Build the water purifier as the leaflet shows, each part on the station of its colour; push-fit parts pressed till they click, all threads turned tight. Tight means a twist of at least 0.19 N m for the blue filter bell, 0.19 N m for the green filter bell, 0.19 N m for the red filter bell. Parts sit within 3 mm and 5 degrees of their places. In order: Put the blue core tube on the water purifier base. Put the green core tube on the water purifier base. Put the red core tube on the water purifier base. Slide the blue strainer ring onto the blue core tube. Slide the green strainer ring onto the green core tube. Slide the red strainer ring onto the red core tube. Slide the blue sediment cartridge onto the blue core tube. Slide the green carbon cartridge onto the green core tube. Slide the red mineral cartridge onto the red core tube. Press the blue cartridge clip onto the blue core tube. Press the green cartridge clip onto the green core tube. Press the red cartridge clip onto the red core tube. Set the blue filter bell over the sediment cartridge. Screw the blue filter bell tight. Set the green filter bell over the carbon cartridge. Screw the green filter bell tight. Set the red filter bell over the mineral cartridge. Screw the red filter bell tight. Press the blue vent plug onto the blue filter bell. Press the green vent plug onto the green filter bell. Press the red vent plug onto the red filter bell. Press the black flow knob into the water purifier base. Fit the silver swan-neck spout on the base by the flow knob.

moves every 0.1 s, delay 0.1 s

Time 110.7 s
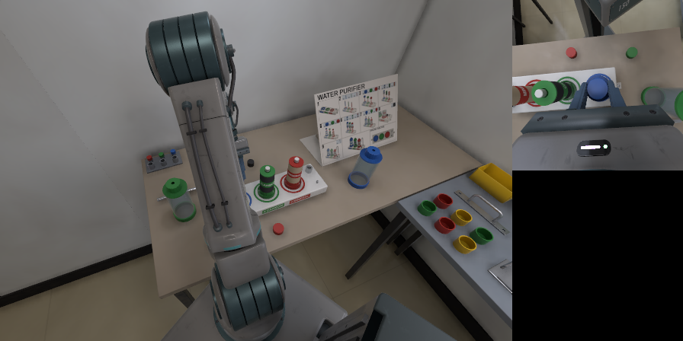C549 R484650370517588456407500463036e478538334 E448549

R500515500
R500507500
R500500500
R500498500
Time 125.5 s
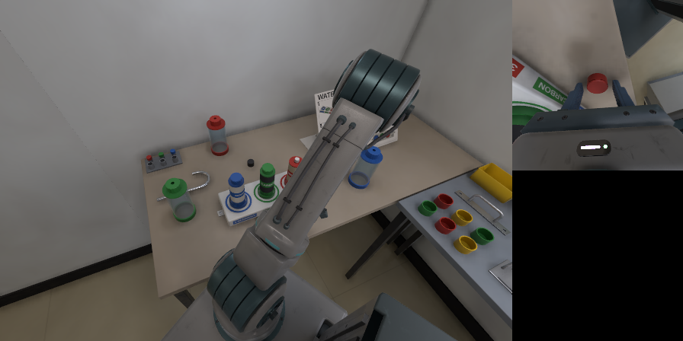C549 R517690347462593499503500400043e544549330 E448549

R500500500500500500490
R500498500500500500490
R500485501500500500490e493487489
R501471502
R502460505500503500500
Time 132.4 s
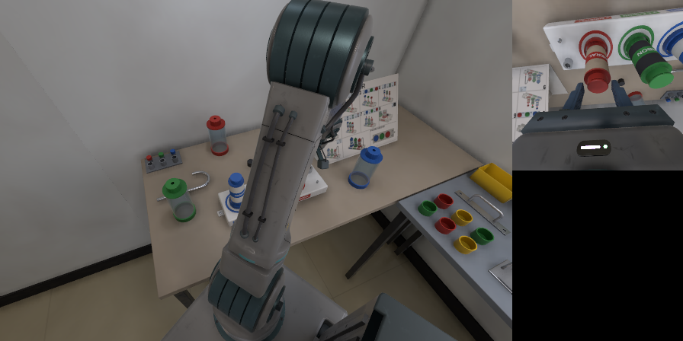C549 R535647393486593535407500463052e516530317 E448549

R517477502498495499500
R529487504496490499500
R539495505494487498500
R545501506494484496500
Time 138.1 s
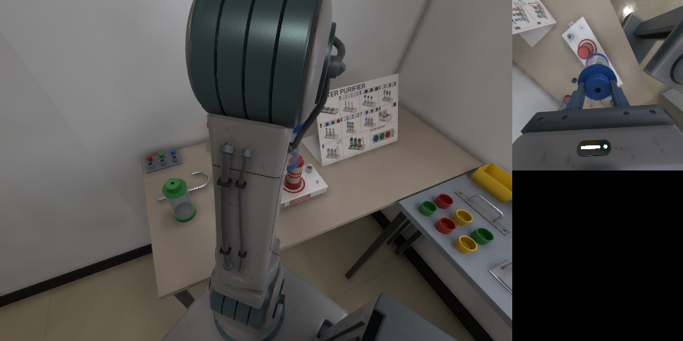C549 R520600380500600500489501401045e501522297 E448549

R443498485500496501500
R443497486500497501500
R445498486500497500500
R454505488500497500500
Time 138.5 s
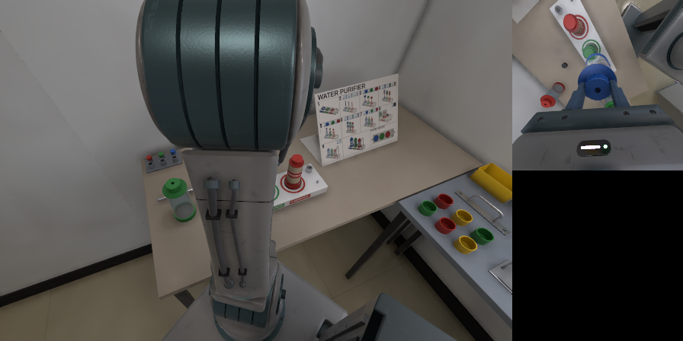C549 R497599374500600500493500400045e496521288 E448549

R465512491
R479524495
R490535498
R497547499
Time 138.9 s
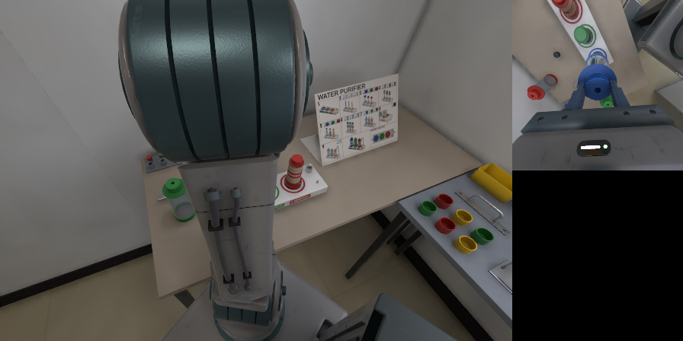C549 R484606370500600501496501400045e494521286 E448549

R500553500
R500552500
R500545500
R500535500
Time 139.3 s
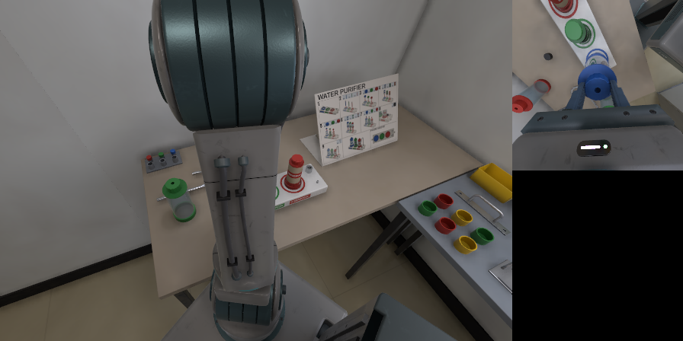C549 R483627370499600500496500400045e495522295 E448549

R500525500500499500500
R500513500
hold
hold
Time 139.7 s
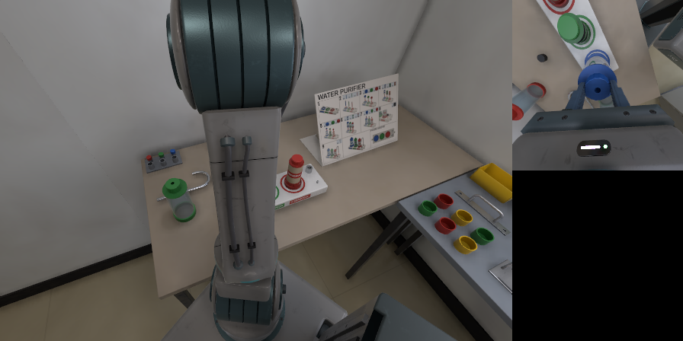C549 R483636370500600500496500400045e496523302 E448549

hold
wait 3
R500501500
R499503500499500499500e504501505
R499505500
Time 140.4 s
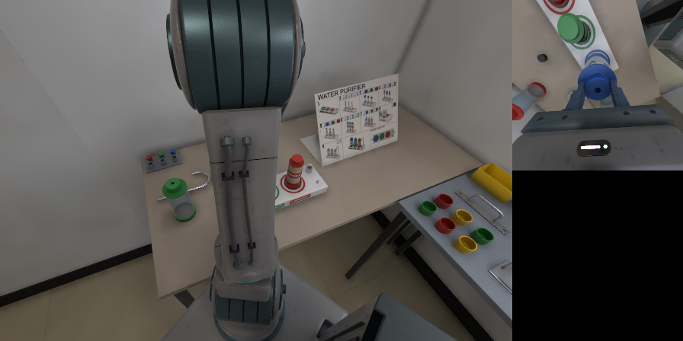C549 R483636371500600500496500400045e496523302 E448549

R500505500
R500504500
R500503500
R501503500
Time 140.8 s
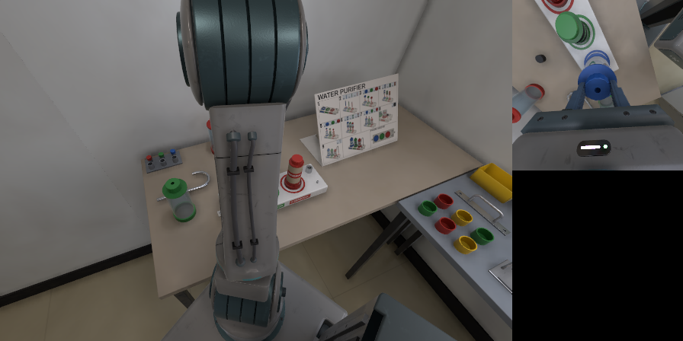C549 R483638371500600499496499400045e497523304 E448549

R501503500
R500502500
hold
hold
R500503500500522500500
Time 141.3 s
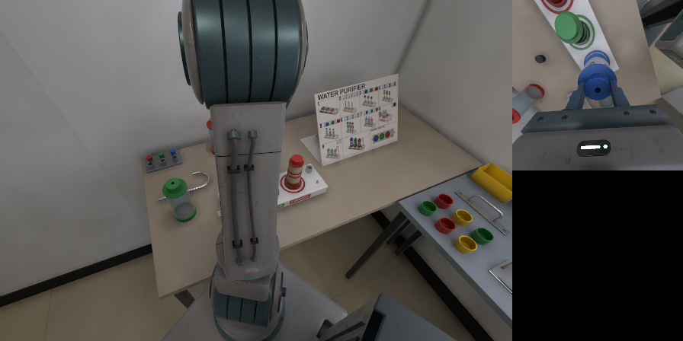C549 R483639371500600499496499400045e497524305 E448549

R500503500500544500500
R500503500501555499500
R500502500501556499500
R500502500500557499500
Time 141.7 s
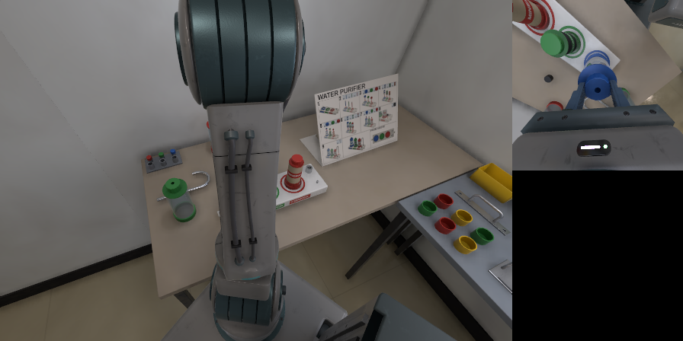C549 R483639371500600499451499413045e496524305 E448549

R500502499500557499500
R500502499500556499500
R499502499500556498500
R499502499500557498500
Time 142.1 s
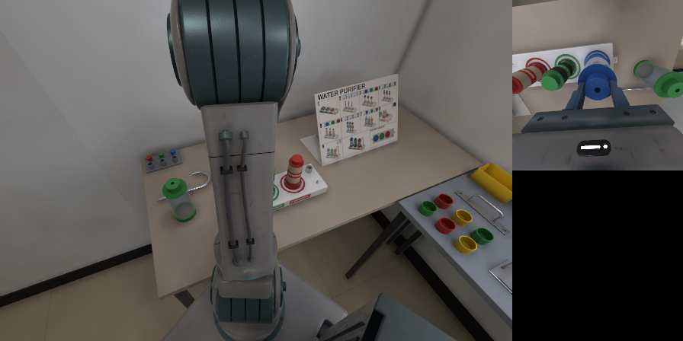C549 R483639371499600500404499473045e495524304 E448549

R499502499500557498500
R499502499500557498500
R499502499499556498500
R498502499499556498500
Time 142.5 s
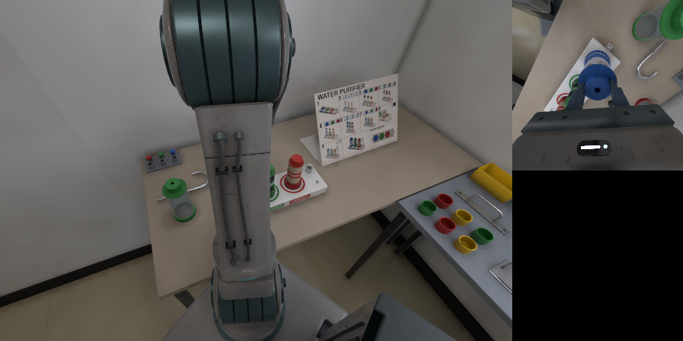C549 R483639371499600500419499558045e493523304 E448549

R498501499499557498500
R498501499499557498500
R498501499499556498500
R498501500499556499500
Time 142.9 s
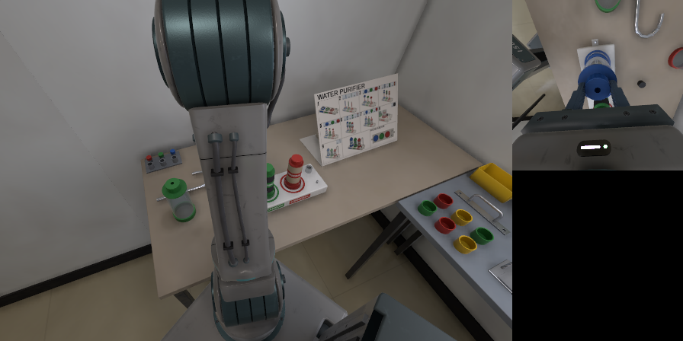C549 R484639371499600501474499597045e492523304 E448549

R498501500499557499500
R497501500499557499500
R497501500499553499500e500501503
R497501501499534500500
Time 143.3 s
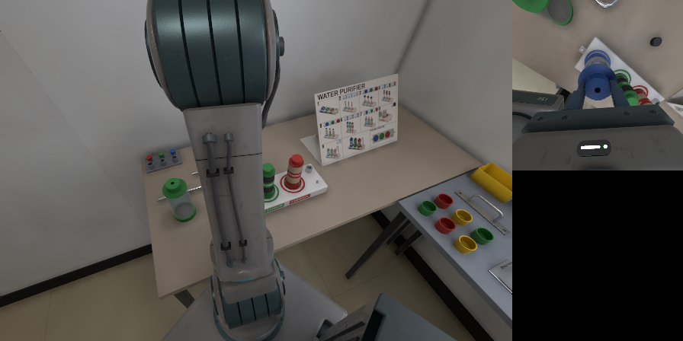C549 R484639371500600501550499586045e491523304 E448549

R498501501499514500500
hold
hold
R498501501499500500517
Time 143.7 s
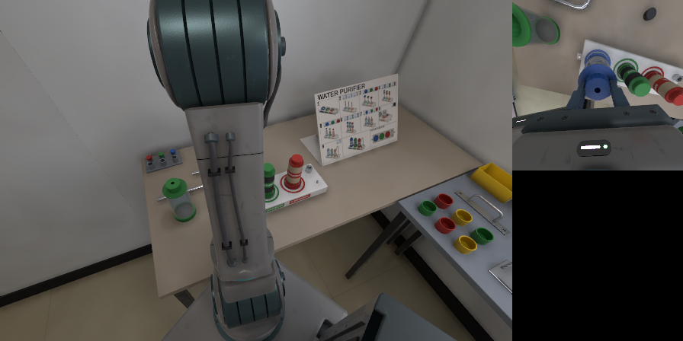C549 R484639371500600500574500568045e491523304 E448549

hold
hold
hold
R500500500500497500500
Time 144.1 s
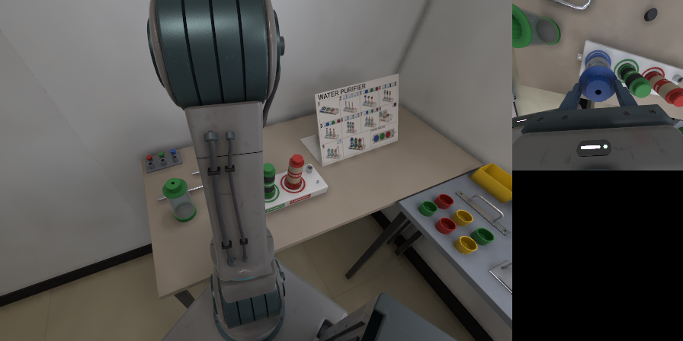C549 R483640371500600500574500568062e491524304 E448549

R500500500500479501500
R500500500500459501500
R500500500500448501500
R500500500500445500500
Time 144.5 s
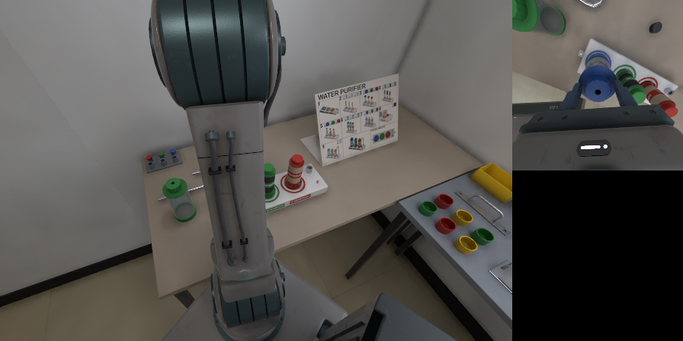C549 R483640371500600500552500585062e492524304 E448549

R500500500500445500500
R500500500500445501500
R500500500499445501500
R500500500499445500500
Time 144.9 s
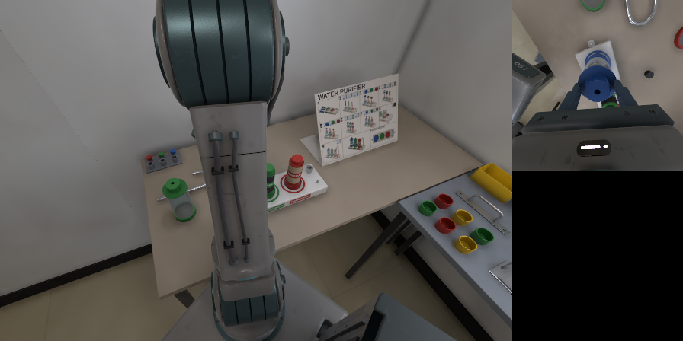C549 R483640371500600500478500598062e493524304 E448549

R500500500500445500500
R500500500500445501500
R500500500500445501500
R500500500499445501500
